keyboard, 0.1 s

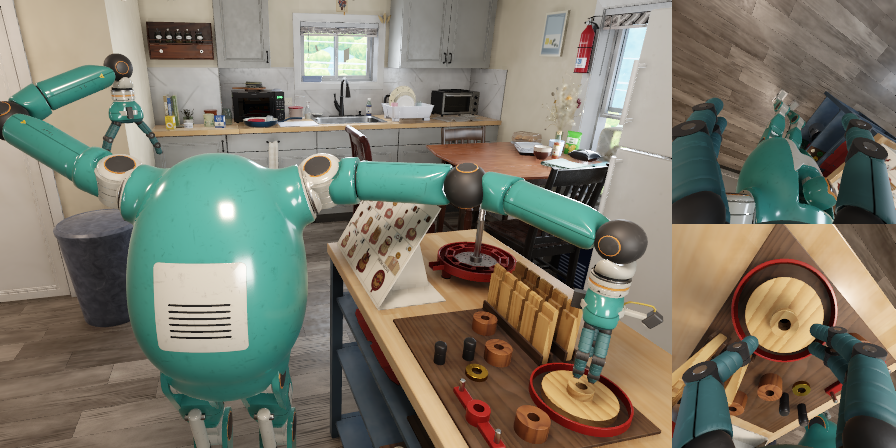R 456 508 639, -1 100 0, -53 0 -85, 57, tips 0 -38 146, 12 36 147, -12 36 147. L -591 267 1255, 0 100 0, 76 0 65, 126, tips 0 75 145, 12 -74 147, -12 -74 147. Base. Camera 605, 0 36 93, 100 -1 0

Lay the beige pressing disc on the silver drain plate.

R> f3
